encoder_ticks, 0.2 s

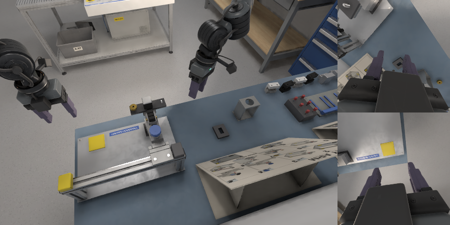R joints -19 46 -10 120 -83 -52 112, 226 -318 1046, 1 0 -100, 0 -100 0, 63. L joints -20 34 -32 116 -41 -62 -59, 217 141 994, 11 -17 -98, -59 78 -21, 45. Torso joints 738. Base. Camera 625 -77 1500, -56 15 -82, 28 96 -2
1829,2577,1933,3408,1098,1457,3328,63,1825,2431,1688,3366,1578,1345,1373,45,738,0,0,2048

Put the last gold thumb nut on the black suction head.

1830,2577,1932,3409,1096,1457,3330,64,1754,2449,1794,3348,1580,1413,1476,45,738,0,0,2048
